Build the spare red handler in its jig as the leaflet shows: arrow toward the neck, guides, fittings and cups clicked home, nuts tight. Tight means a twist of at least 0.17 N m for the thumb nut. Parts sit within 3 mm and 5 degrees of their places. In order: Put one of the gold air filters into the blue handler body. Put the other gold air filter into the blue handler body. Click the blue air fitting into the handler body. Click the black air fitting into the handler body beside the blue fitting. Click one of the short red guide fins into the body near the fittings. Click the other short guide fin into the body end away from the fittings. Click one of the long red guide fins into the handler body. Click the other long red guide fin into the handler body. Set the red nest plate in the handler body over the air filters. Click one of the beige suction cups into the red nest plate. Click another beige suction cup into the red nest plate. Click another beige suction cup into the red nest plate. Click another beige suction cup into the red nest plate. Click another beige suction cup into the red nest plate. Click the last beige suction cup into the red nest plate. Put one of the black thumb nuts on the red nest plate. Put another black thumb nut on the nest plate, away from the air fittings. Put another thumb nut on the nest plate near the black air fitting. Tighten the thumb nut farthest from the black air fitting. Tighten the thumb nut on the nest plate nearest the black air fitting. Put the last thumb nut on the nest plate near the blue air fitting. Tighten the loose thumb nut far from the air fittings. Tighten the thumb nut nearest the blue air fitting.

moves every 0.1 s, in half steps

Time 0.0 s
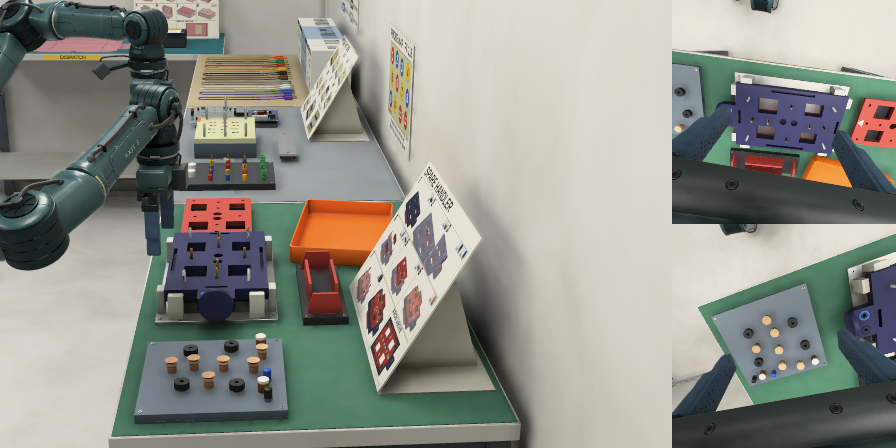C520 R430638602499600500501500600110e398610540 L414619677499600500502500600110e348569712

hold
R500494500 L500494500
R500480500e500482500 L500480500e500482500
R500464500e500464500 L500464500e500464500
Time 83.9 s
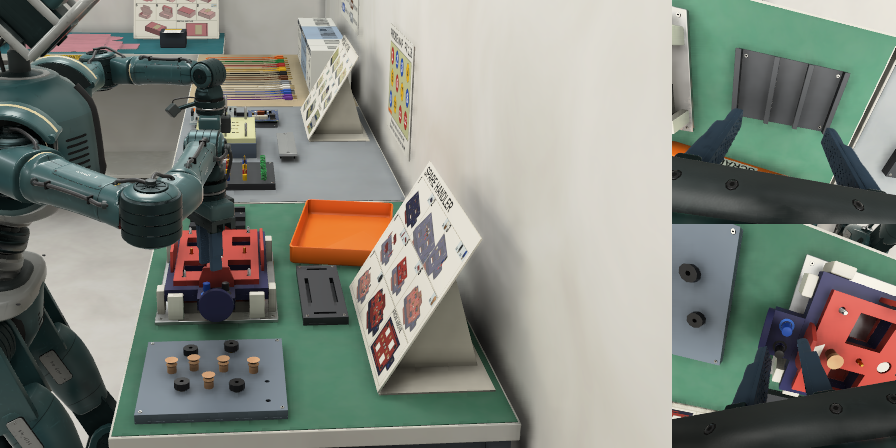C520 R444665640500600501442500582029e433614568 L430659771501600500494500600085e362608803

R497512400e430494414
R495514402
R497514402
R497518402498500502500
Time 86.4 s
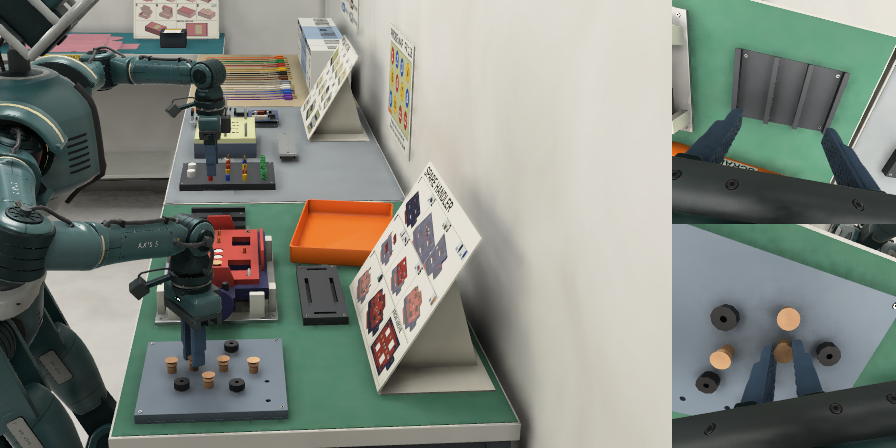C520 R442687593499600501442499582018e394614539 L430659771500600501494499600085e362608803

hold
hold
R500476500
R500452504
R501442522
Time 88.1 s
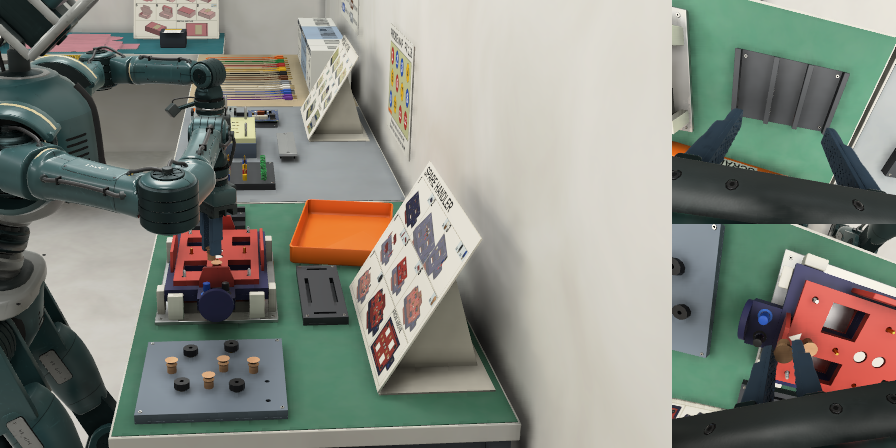C520 R443662654498600500442499582018e438611577 L430659771500600501494499600085e362608803

R501504598
R502516582
R501524564
R502526538
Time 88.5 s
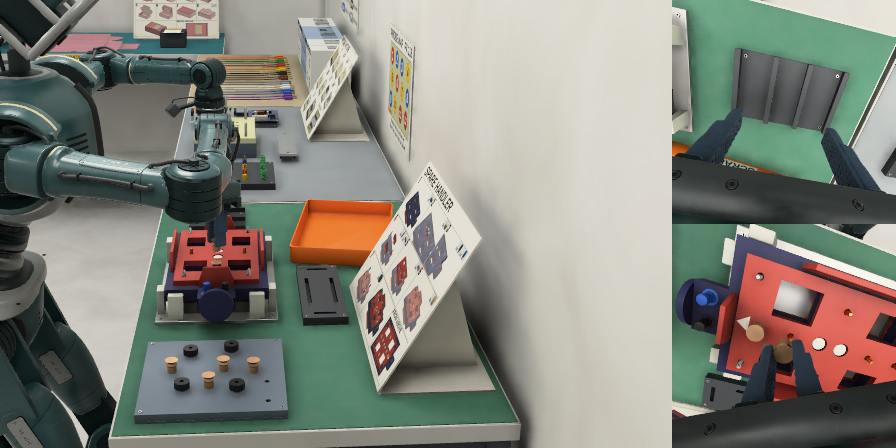C520 R444665670498600500442499581018e445614595 L430659771500600501494499600085e362608803

R503522516
R500514504
hold
hold
hold
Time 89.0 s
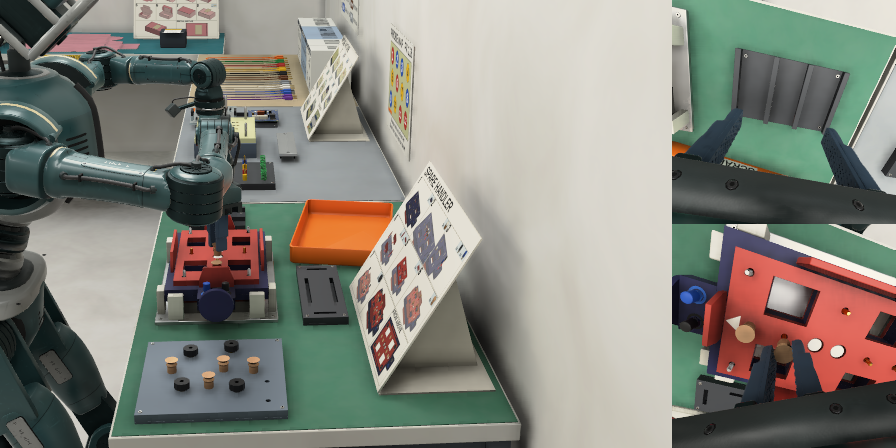C520 R444668671499600500442499582018e445615596 L430659771500600501494499600085e362608803

R500502500
R498506500
R498508500
R500510500
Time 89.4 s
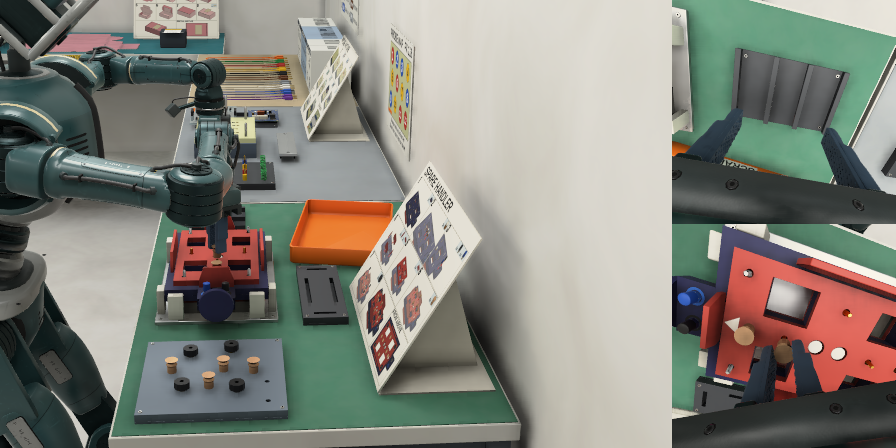C520 R444669671499600500442499582018e445616596 L430659771500600501494499600085e362608803

R500514500
R500516500
R500516500
R500516500
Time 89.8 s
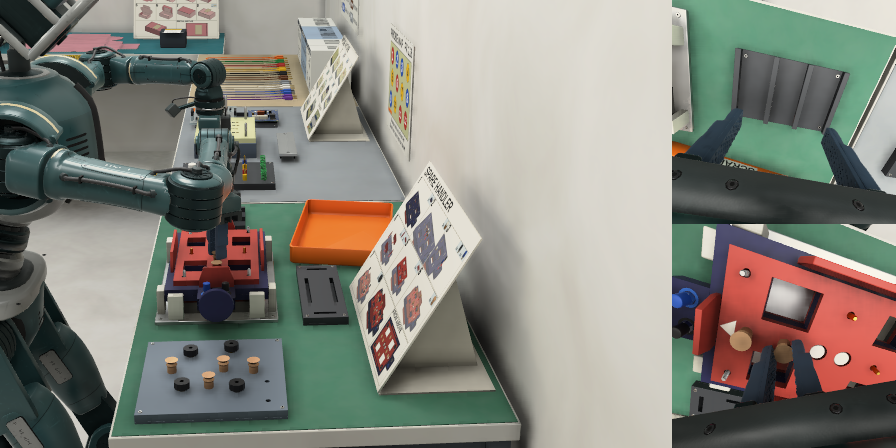C520 R444672671499600500442499582018e445618596 L430659771500600501494499600085e362608803

R500510500
hold
hold
R500502500
R500498500
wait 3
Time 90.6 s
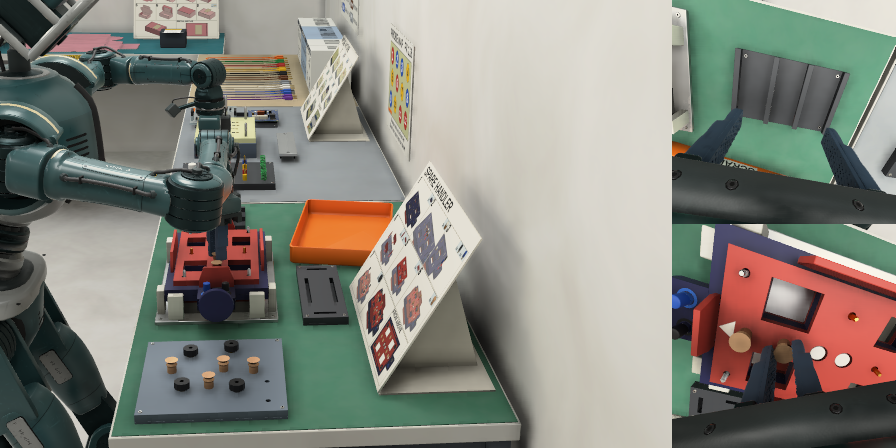C520 R444673671499600500442499581018e445618596 L430659771500600501494499600085e362608803

R500498500500500498515
R500498500500500498511
hold
hold
R500492500
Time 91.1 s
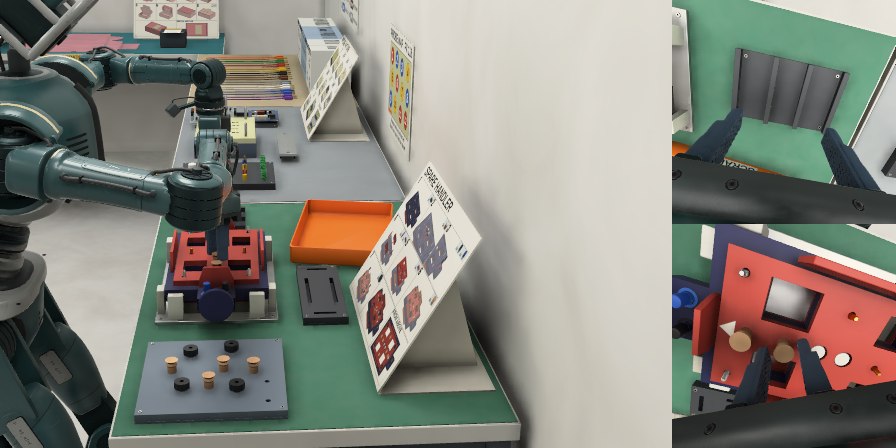C520 R444672671500600500442500582029e445618596 L430659771500600501494499600085e362608803

R500476500
R499468486e499480484
R494472464e494478464
R491480435
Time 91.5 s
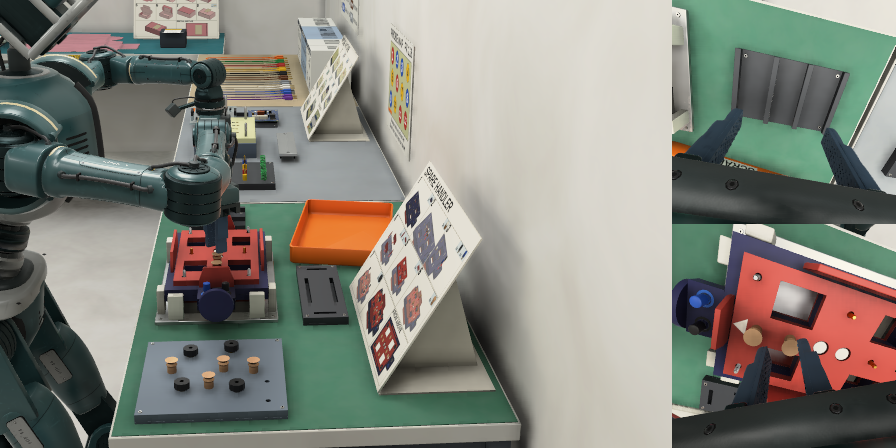C520 R443667668500600500442500581029e444614593 L430659772500600501494500600085e362608803

R488488413
R489494401
R487502397
R487506397
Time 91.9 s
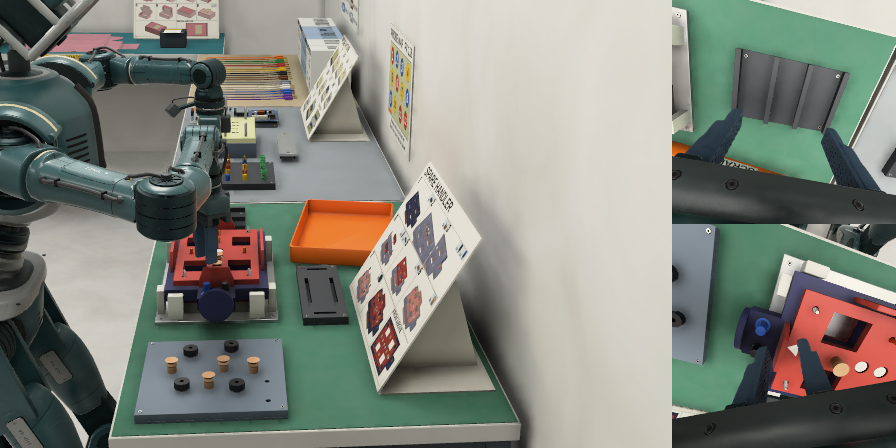C520 R440665647500600501442499581029e436614572 L430659771501600501494500600085e362608803

R487508397
R487510399
R487512397e412494414
R487514399e406490421
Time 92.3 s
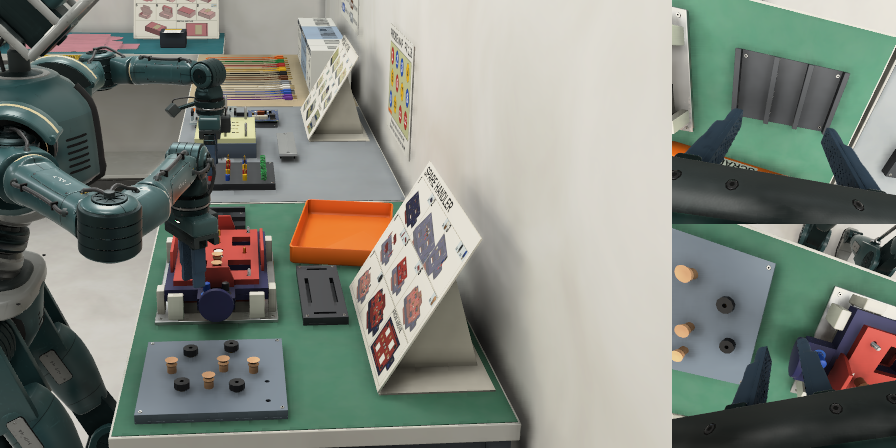C520 R437667625500600501442499581029e419613552 L430659771501600500494500600085e362608803

R487518397e399490431
R487522401
R487526401
R488530411
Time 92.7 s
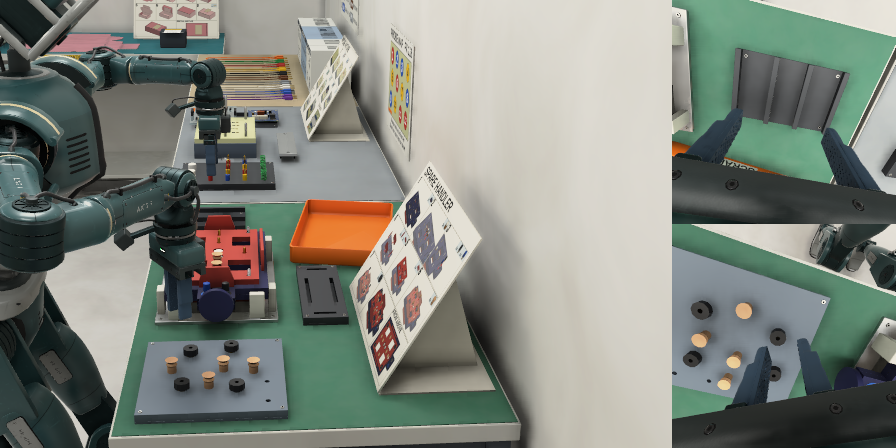C520 R434672603500600501442499581029e396611539 L430659771500600500494500600085e362608803

R492534425
R493532448
R495528472
R499520488
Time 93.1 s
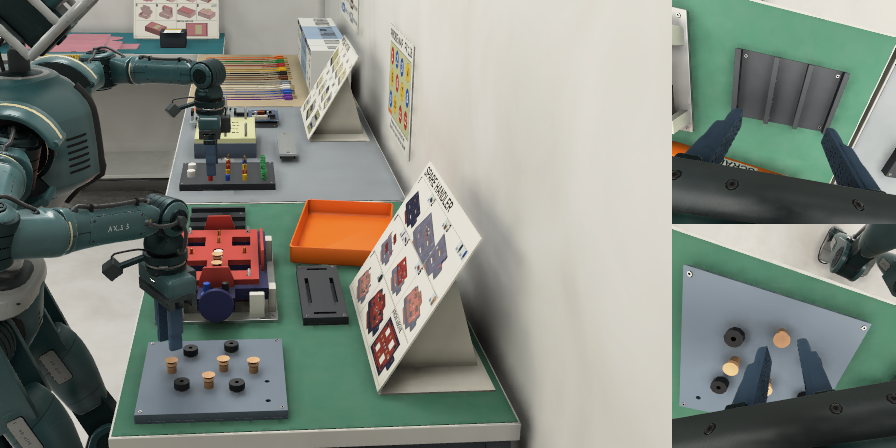C520 R433679591500600501442499581029e384610536 L430659771501600501494499600085e362608803

hold
R500500500500502502500
hold
R500500500500500500500
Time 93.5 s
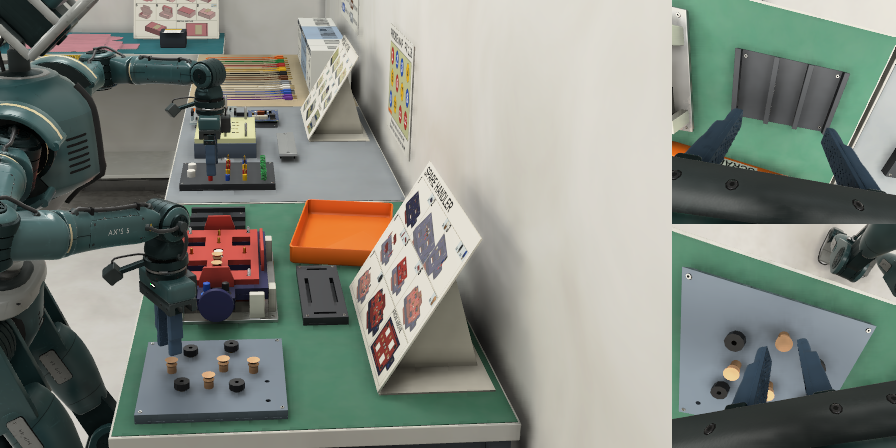C520 R433680591499600501443499582029e384610536 L430659771500600501494499600085e362608803

R502508502
R504522502
R504530502
R502530500
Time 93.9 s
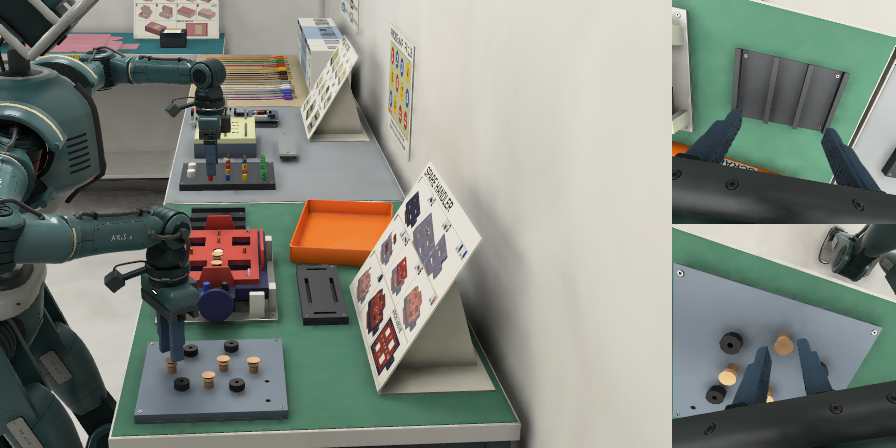C520 R433684591499600501442499582029e386611536 L430659771500600501494499600085e362608803

R500522500
R500512500
hold
hold
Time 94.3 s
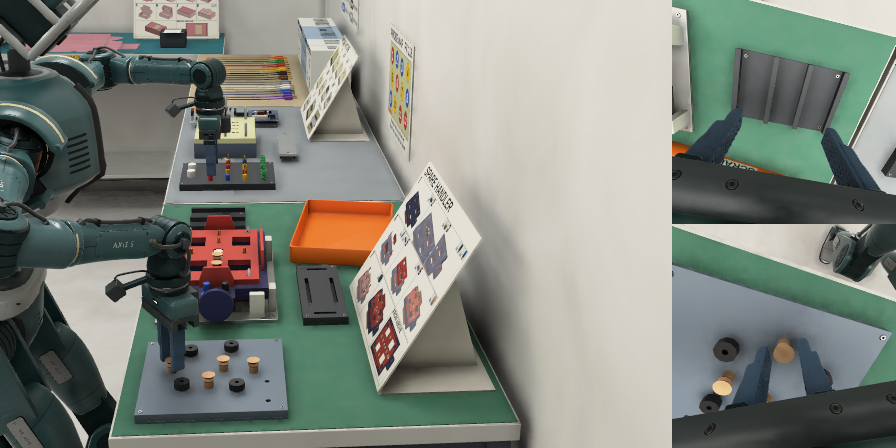C520 R433687591499600501442499582029e387612536 L430659771500600501494499600085e362608803

R500500500500500500470
hold
hold
hold
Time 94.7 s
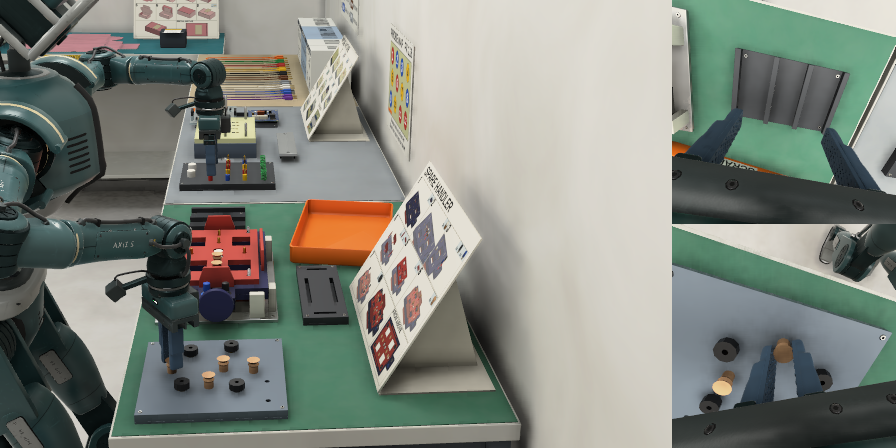C520 R433687591499600501443499582019e387612536 L430659771500600501494499600085e362608803

hold
hold
R500476500
R500452504
R505440524
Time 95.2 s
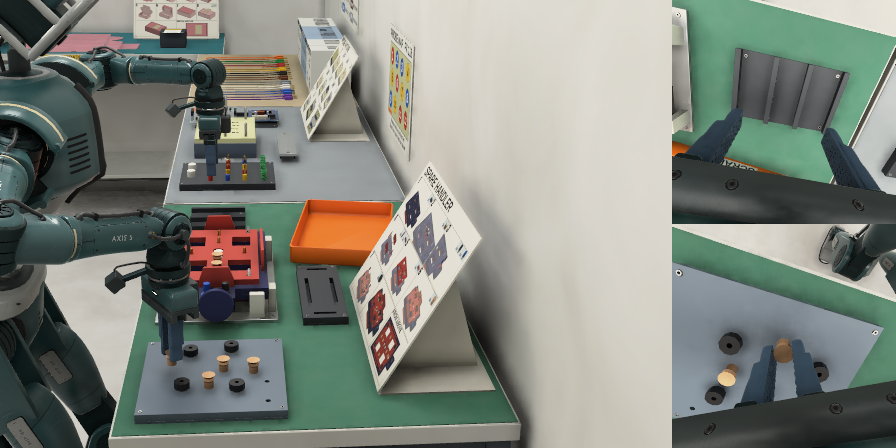C520 R433682592499600501442499582018e386611536 L430659771500600501494499600085e362608803

R512440549
R518448575
R521458593e602504539
R523466599e608500549
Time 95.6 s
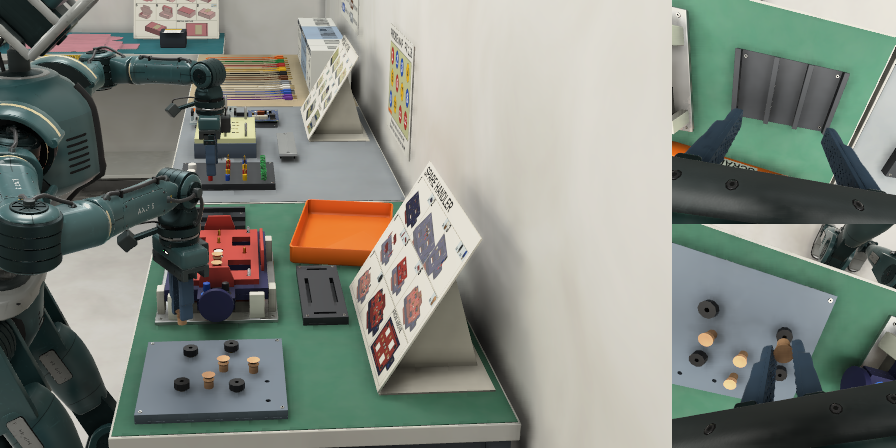C520 R437670607499600500442499582018e401612541 L430659771500600501494499600085e362608803

R523470601e607500563
R523476605e604502575
R525480605e596502583
R525482605e586496586
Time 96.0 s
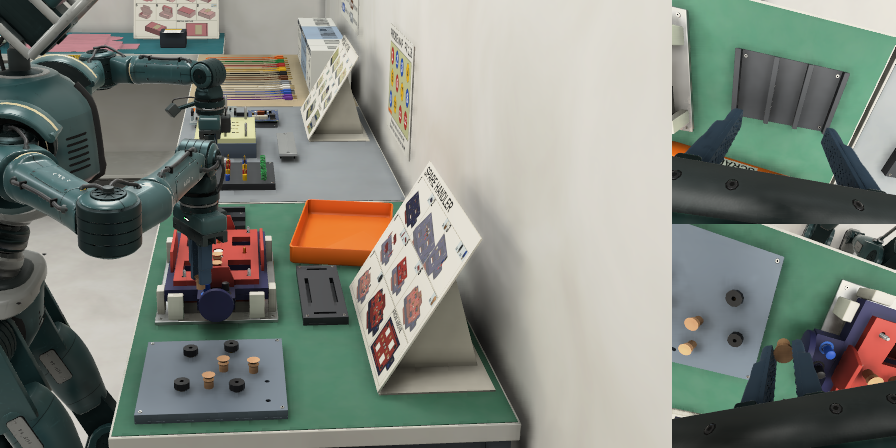C520 R442665629499600500442499582018e424612557 L430659771500600501494499600085e362608803

R523484607
R523486605
R525490605
R525494605
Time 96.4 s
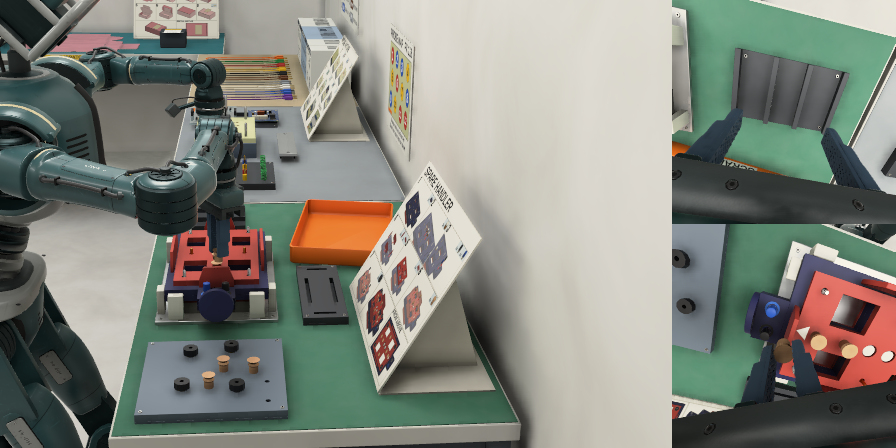C520 R448662652499600500442499582018e439611578 L430659771500600501494499600085e362609803

R525496607
R525502605
R523508603
R522518591e512502587
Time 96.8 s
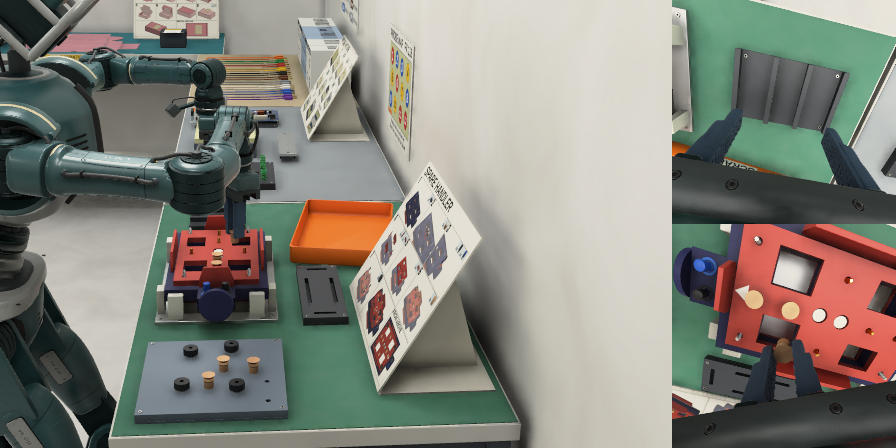C520 R453662675499600500443499582018e446612601 L430659771500600501494499600085e362609803

R518526575
R514528547
R507526520
R504516506
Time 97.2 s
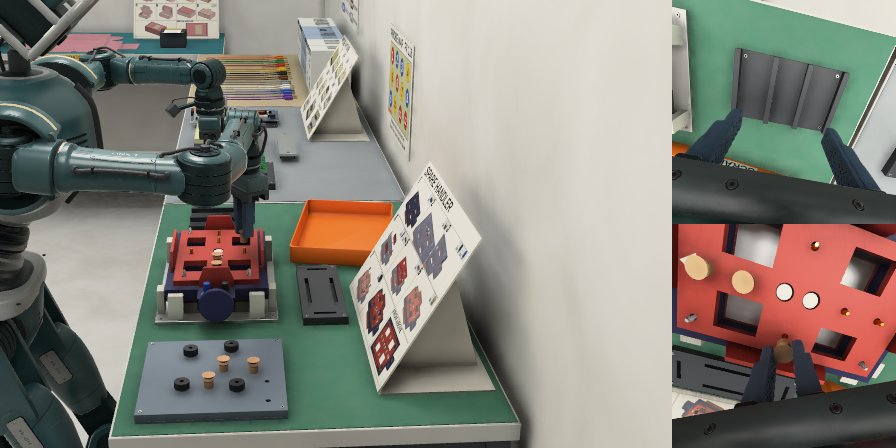C520 R455667687499600500442500582018e446614613 L430659771500600501494499600085e362608803

hold
hold
hold
R500502498
R500504498502500500500
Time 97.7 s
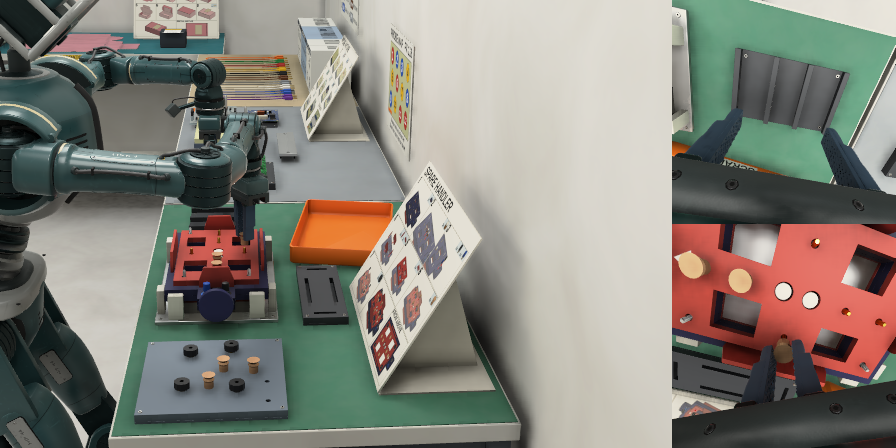C520 R456668687499600500442499582018e446614613 L430659771500600501494499600085e362608803

hold
R500504498502500500500
R500506500
R500508500
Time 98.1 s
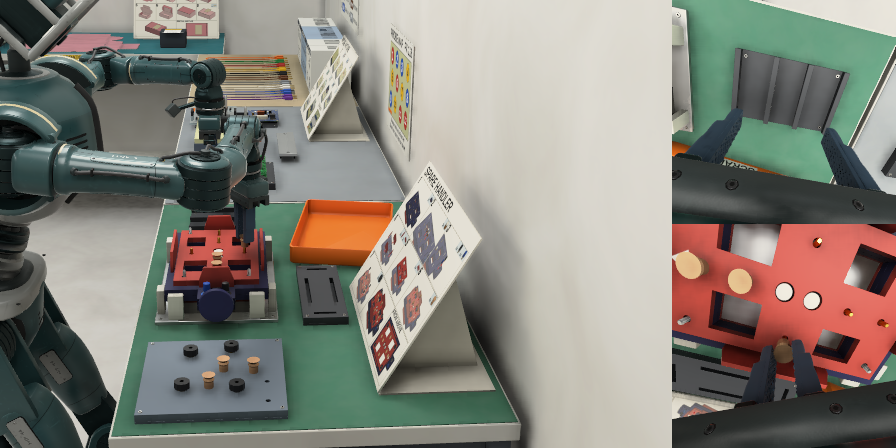C520 R456669686499600502442498582018e446615611 L430659771500600501494499600085e362608803

R500510500
R500514500
R500518500
R500520498
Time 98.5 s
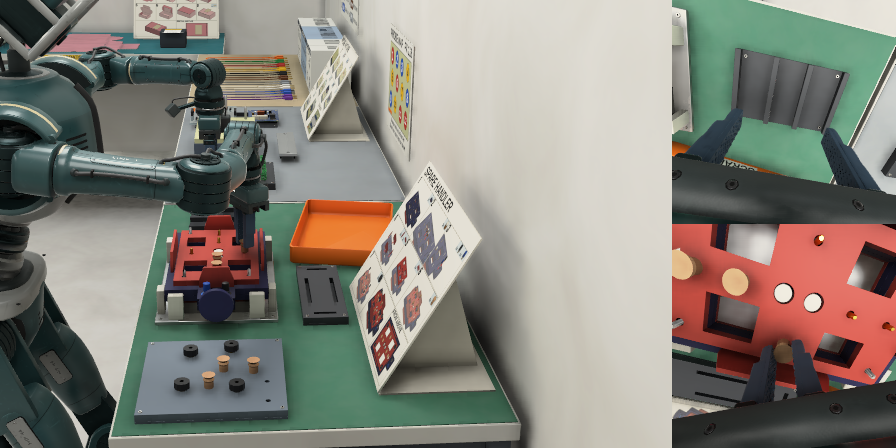C520 R456673687499600502442498582018e446616612 L430659771500600501494499600085e362608803

R500512498
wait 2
R502500498
R500498498
R500496498
hold
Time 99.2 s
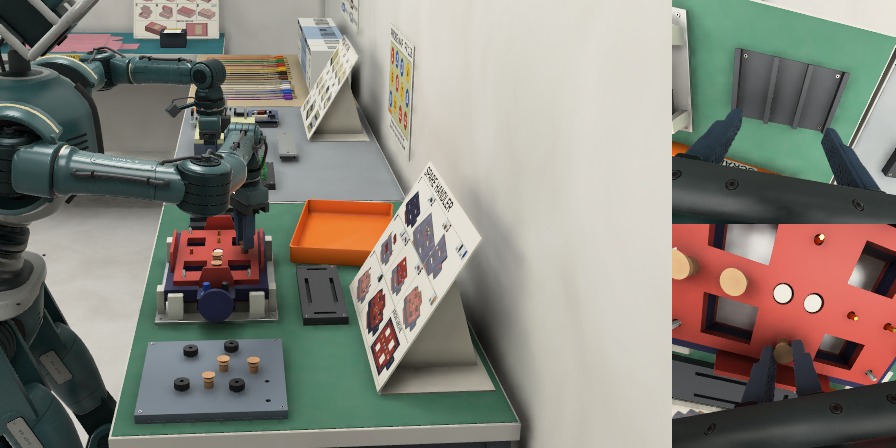C520 R456673687499600502442498582018e446617612 L430659772500600501494499600085e362608803

hold
R502496498500500500515
R502496498500500500511
hold
hold
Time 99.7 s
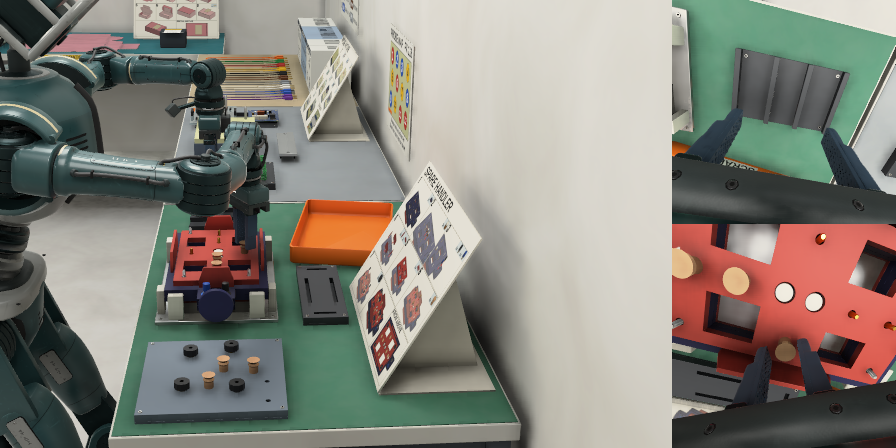C520 R456672686499600502443498582029e446617611 L430659771501600501494499600085e362608803

R498492502
R498478500
R501468486
R504466462
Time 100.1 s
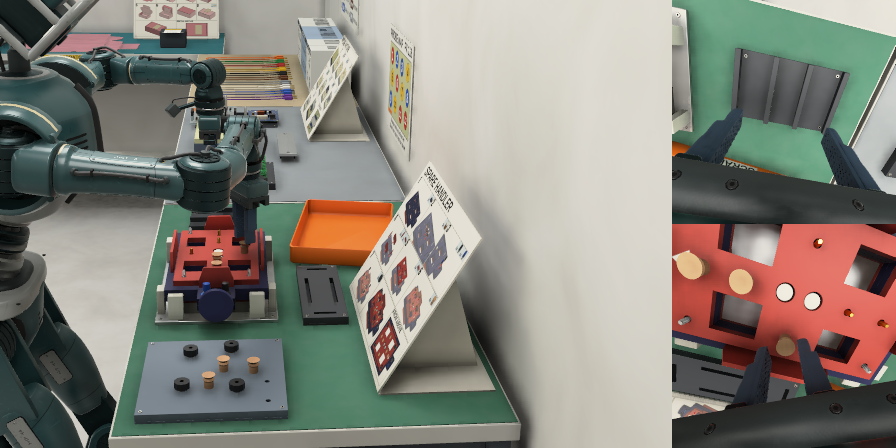C520 R456668685499600502442498582029e446615610 L430659772500600501494499600085e362608803

R507474434
R510484410e490486413
R513492397
R513498395498500500500
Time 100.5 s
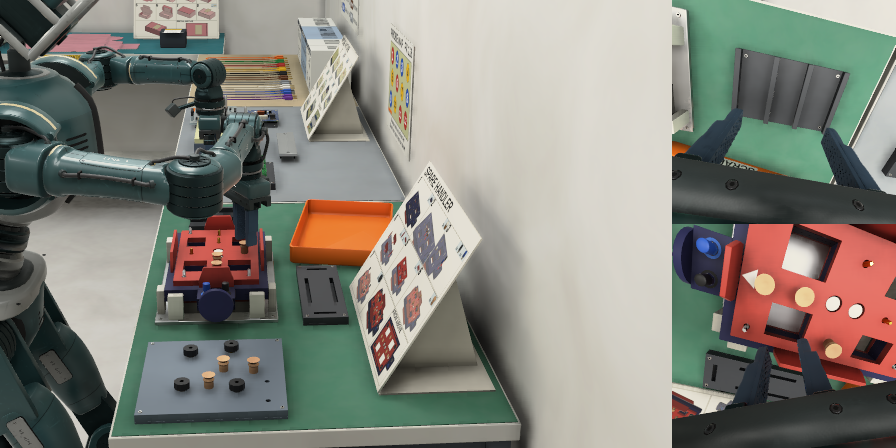C520 R458664667499600502442498582029e444612593 L430659771501600501494500600085e362608803

R513504395
R513506397
R511508396
R511510394e452496418
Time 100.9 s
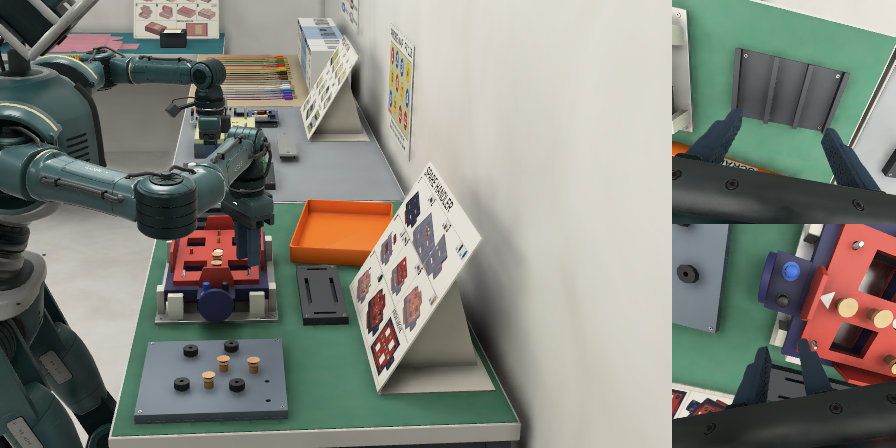C520 R460665645499600502442498582029e436613573 L430659771500600500494500600085e362608803

R513512395
R513512395498500500500
R513514397
R513518397
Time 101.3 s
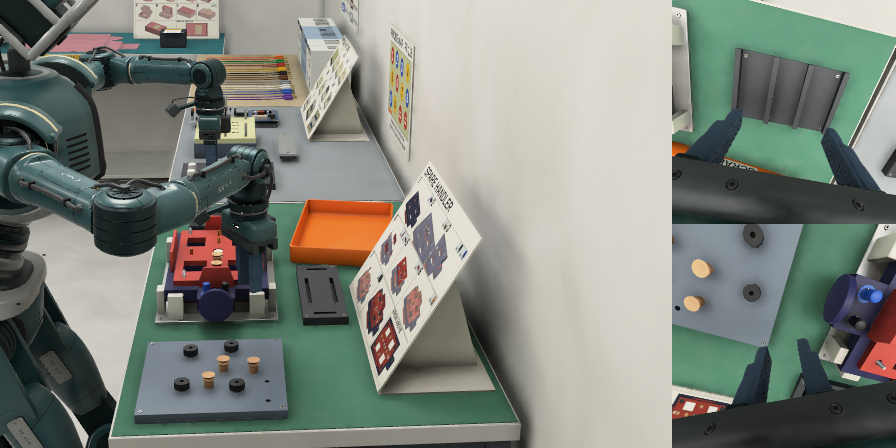C520 R463668622499600501442499582029e424613557 L430659771500600501494500600085e362608803

R513522397498500502500
R511526398
R511530406
R510534420e459498472
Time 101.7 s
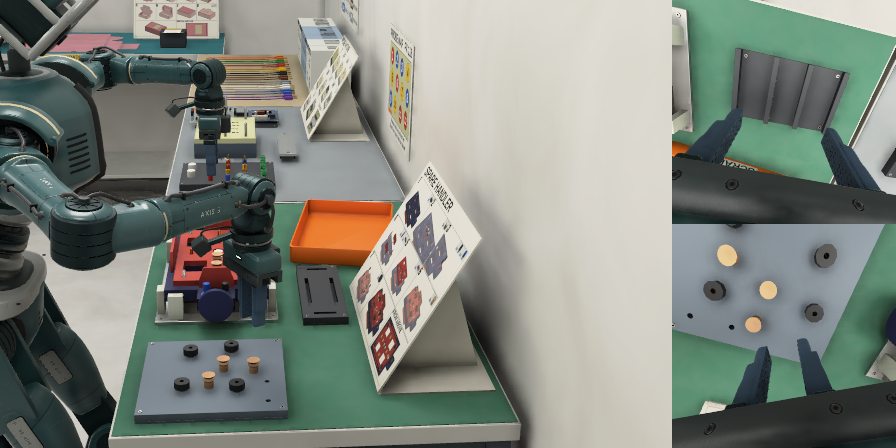C520 R465673600499600501442499582029e413614548 L430659771501600501494499600085e362608803

R507532442
R504526468
R501520488
hold
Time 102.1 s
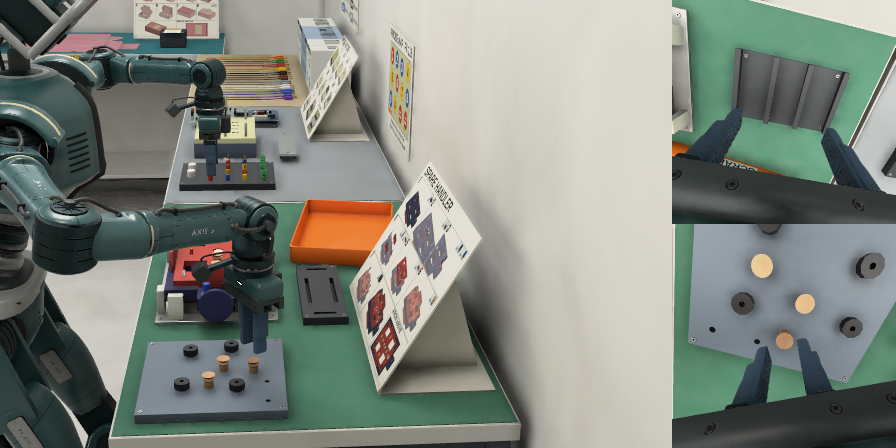C520 R466679591499600501442499582029e409614545 L430659771500600501494499600085e362608803

hold
hold
hold
R500514502
R500530502
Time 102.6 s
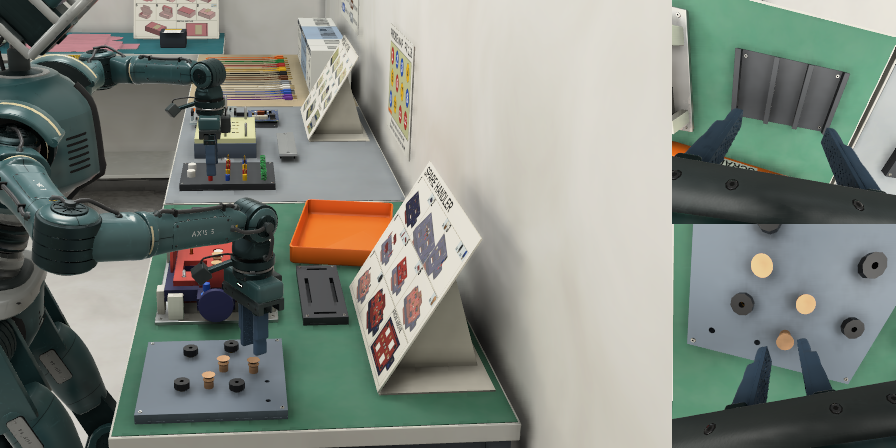C520 R466681592499600500442499582029e409615545 L430659771500600501494499600085e362608803

R500536502
R500530502
R500518500
R500508500
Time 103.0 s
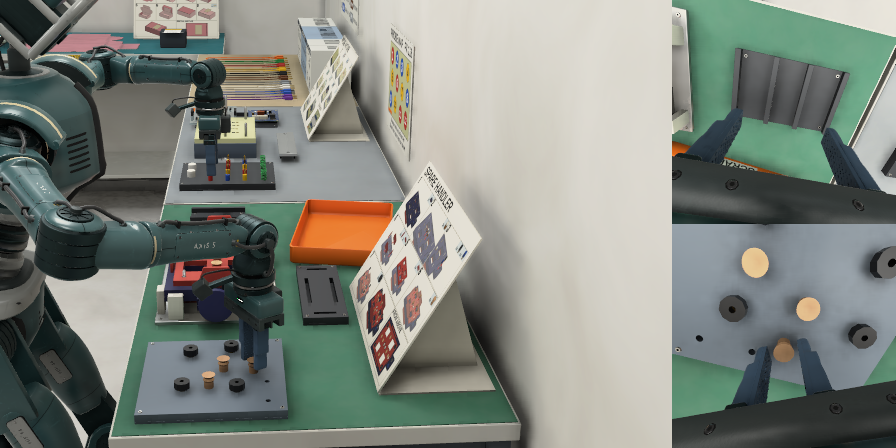C520 R466687592499600500442499582029e410617546 L430659771500600501494499600085e362608803

hold
hold
R500500500500500498470
hold
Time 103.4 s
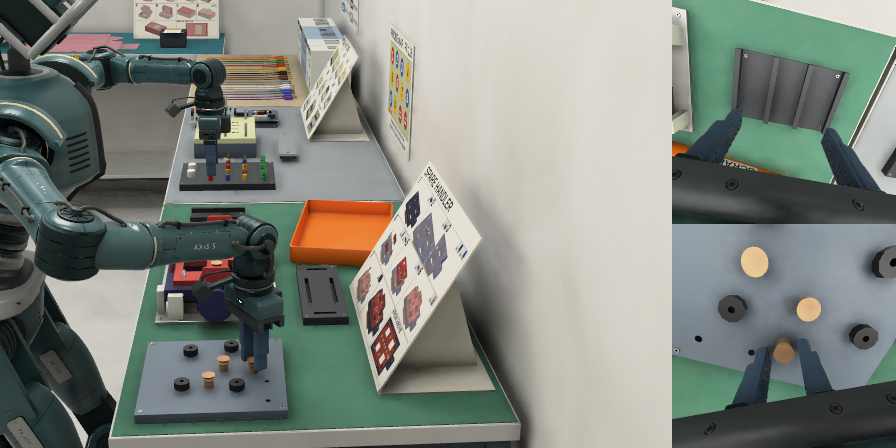C520 R466687592499600500442499582026e409617546 L430659771500600501494499600085e362608803

hold
hold
hold
hold
R500476500
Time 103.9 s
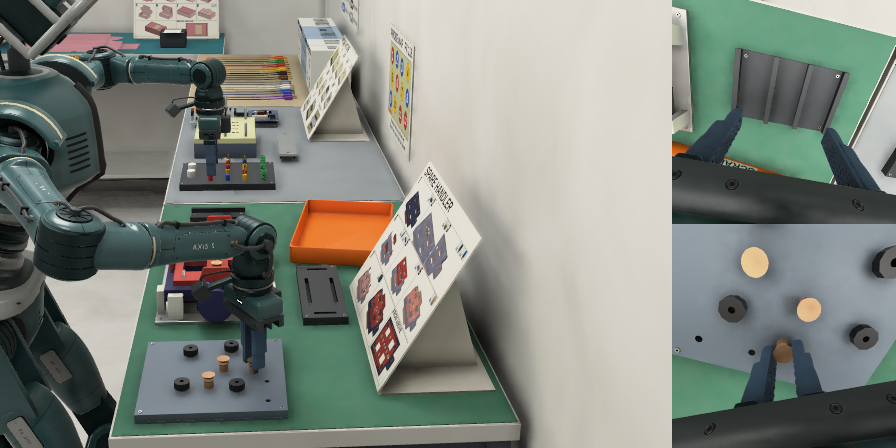C520 R466687592500600500442499582019e409617546 L430659771500600501494499600085e362608803

R498452504
R491436522
R482434545
R472444571e525486515
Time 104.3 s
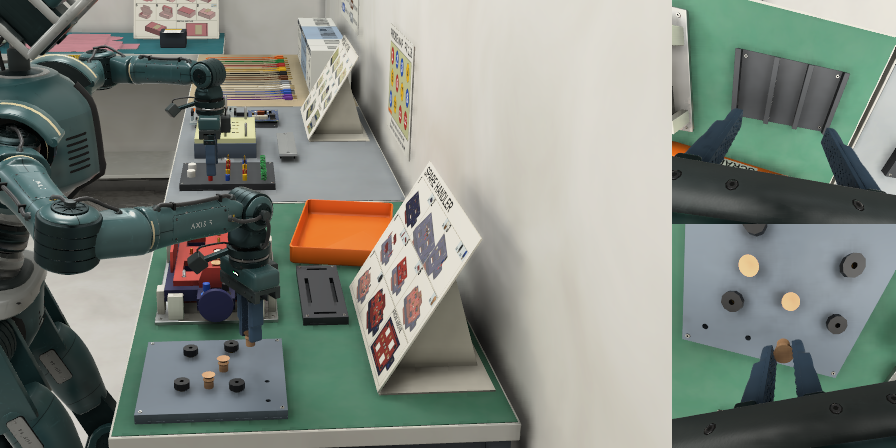C520 R464675597500600501442500582019e410614546 L430659771500600501494499600085e362608803

R466456588e537488524
R461466596e545488530
R459474598e548494536
R459478602500500500500
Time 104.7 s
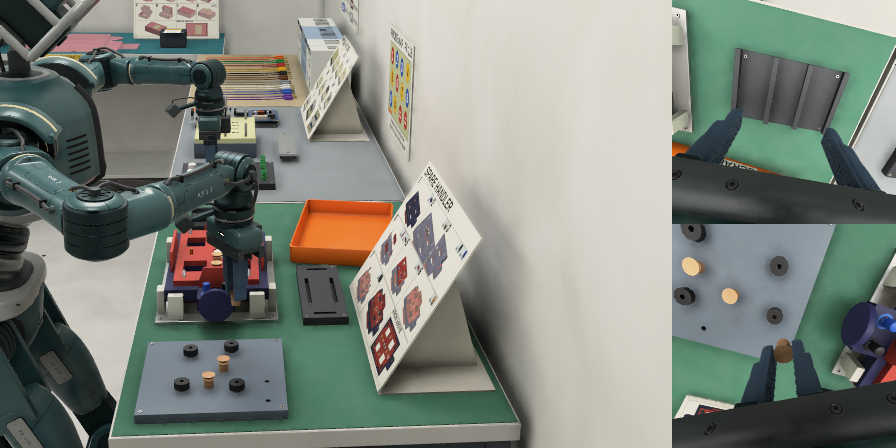C520 R456666617500600500442500582019e419612552 L430659771500600501494499600085e362609803

R459482600
R461486600
R461488602
R459490602
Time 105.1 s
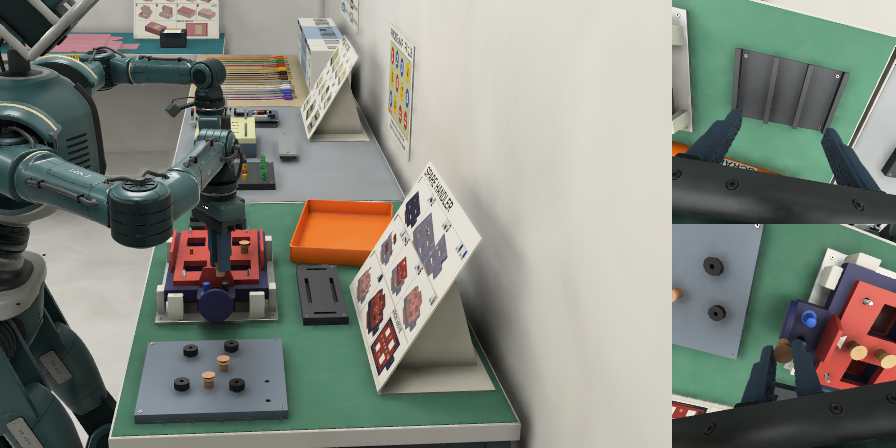C520 R448663639500600500442500582019e432612566 L430659771500600501494499600085e362608803

R457492604e554496589
R459496604e548496592
R459502602e541498600 Le500500500
R459506602
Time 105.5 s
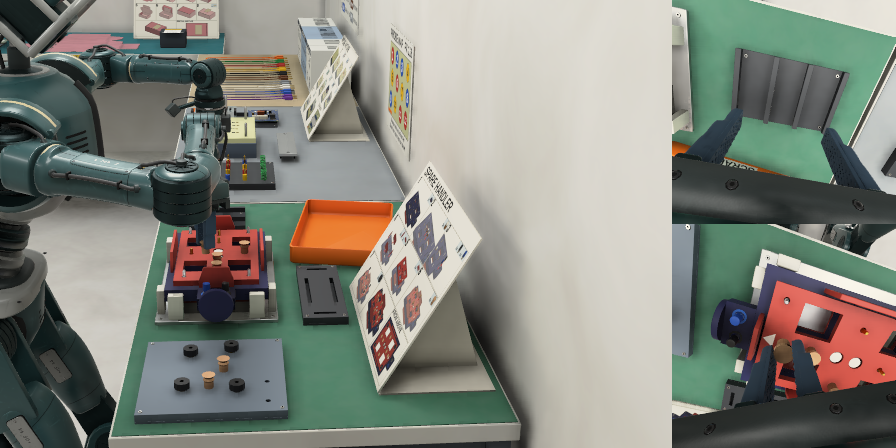C520 R439662662500600499442500582019e443611588 L430659771500600501494499600085e362608803

R459508600
R464514590502500498500
R470522575
R482524549
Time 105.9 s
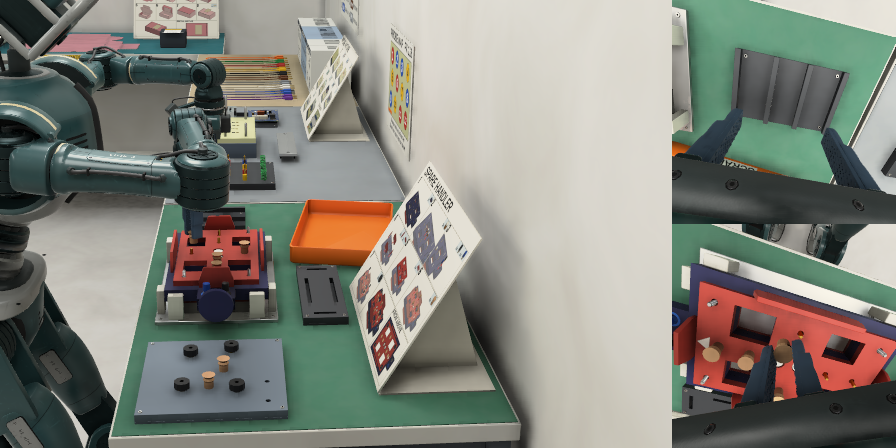C520 R431665681500600500442501582019e446613609 L430659771501600501494499600085e362608803

R491522526
hold
R500504502
hold
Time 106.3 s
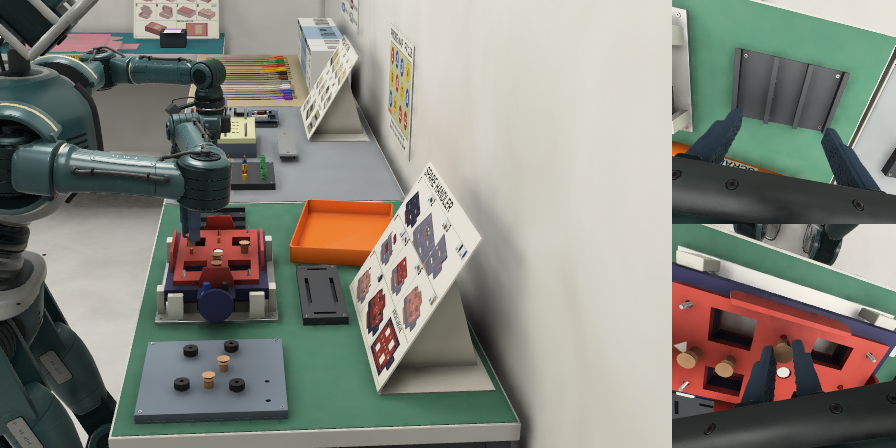C520 R430668685501600500442500582019e446615612 L430659771500600501495499600085e362608803

hold
R500500498502500502500
R500502498
R500502498502500504500
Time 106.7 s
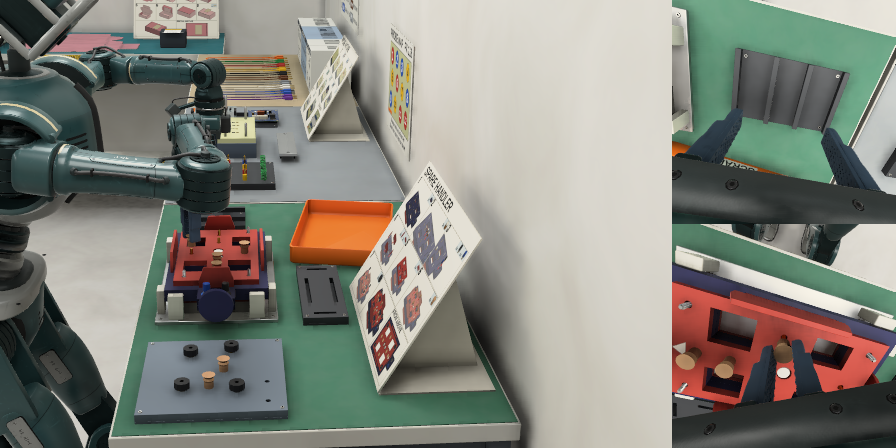C520 R429669684499600501442499582019e446615611 L430659771500600501494499600085e362608803

R500502498502500504500
R500504500502500502500
R500508500
R500512500
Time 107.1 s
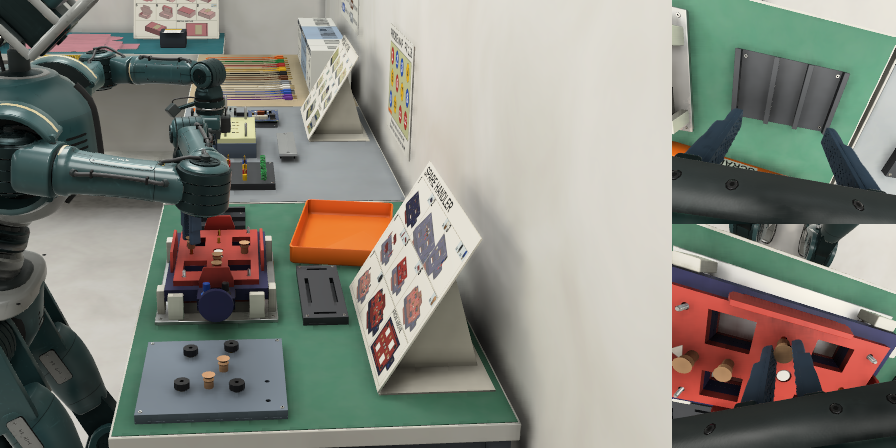C520 R429670684498600502442497582019e446617610 L430659771500600501494499600085e362608803

R500514500
R500516500
R500516500
R500512500
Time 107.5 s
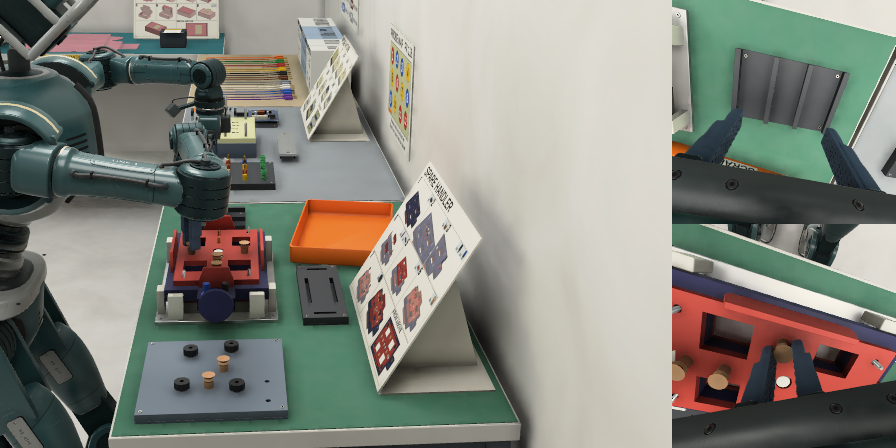C520 R429673684498600502442497582019e446618610 L430659771501600501494499600085e362608803

hold
hold
R500502498
R500498498
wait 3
R500498498500500500515
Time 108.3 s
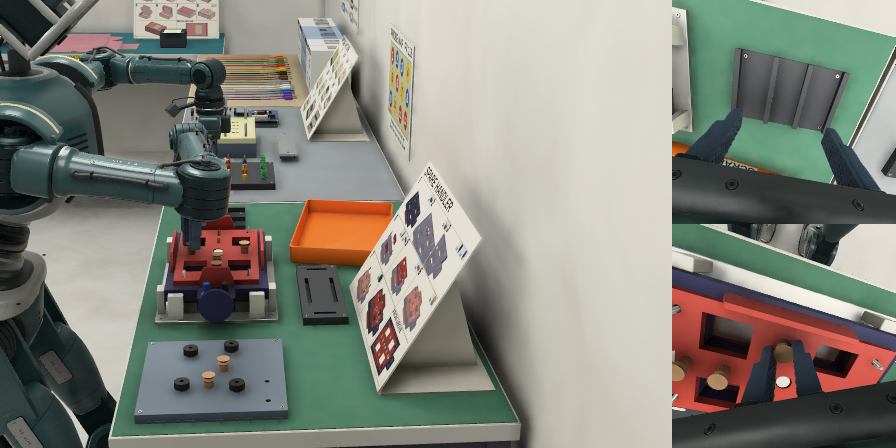C520 R429673684498600502442497582019e446618610 L430659772500600501494499600085e362608803

R500498498500500500511
hold
hold
R500490502
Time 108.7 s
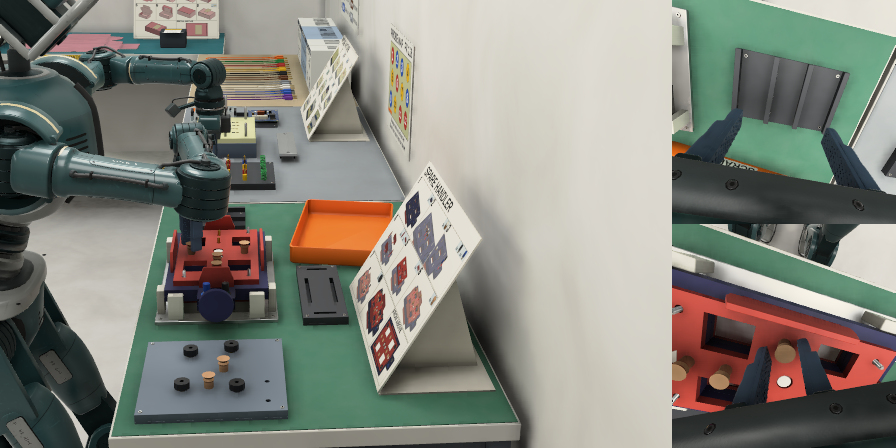C520 R429672684498600502442497582030e446618610 L430659771501600501494499600085e362608803

R500476500
R505468486
R510470462
R517476435
